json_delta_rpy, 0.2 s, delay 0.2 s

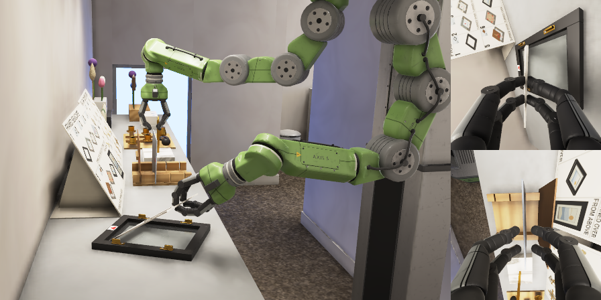R 532 -540 193, 0 0 -100, 100 -6 0, 18, tips 18 -17 146, 18 17 147, -18 17 147, -18 -16 147. L 540 65 117, 63 -52 -58, -44 37 -82, 0, tips 18 6 145, 18 -6 146, -18 -6 146, -18 6 146. Base. Camera 748 1174 510, -26 -94 -23, -96 26 4

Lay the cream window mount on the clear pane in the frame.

{"right": {"position": {"x": 0.1, "y": 0.1, "z": -15.3}}, "left": {"position": {"x": -0.8, "y": -14.1, "z": 0.1}, "rotation": {"roll": -0.4, "pitch": -0.1, "yaw": 4.9}}}
